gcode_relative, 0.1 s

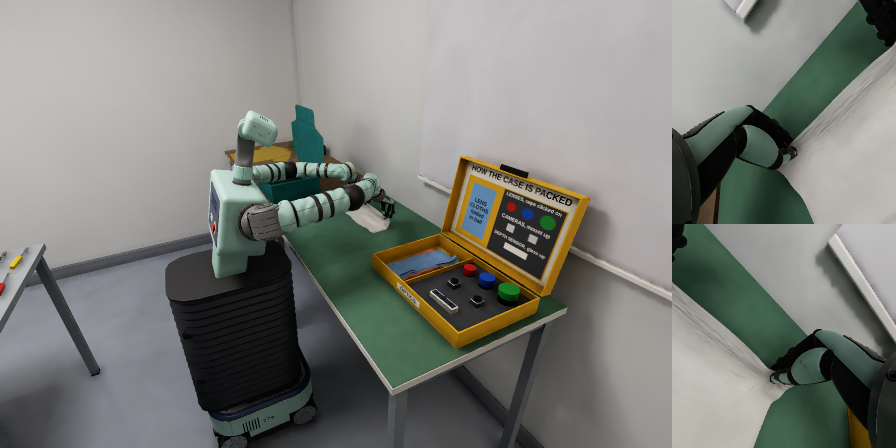R 694 18 847, -2 0 -100, 100 -4 -2, 0, tips 12 33 106, 18 43 106, 2 42 107. L 684 195 848, 0 0 -100, -100 0 0, 0, tips 14 -35 103, 17 -47 104, 4 -48 104. Base. Camera -69 -1199 1556, 34 82 -46, 91 -41 -4

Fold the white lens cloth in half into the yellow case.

T1 G91 G1 X-2.6 Y-0.2 Z5.2
T2 G91 G1 X-3.2 Y-0.3 Z5.0 A0.0 B0.0 C0.0 S0.0
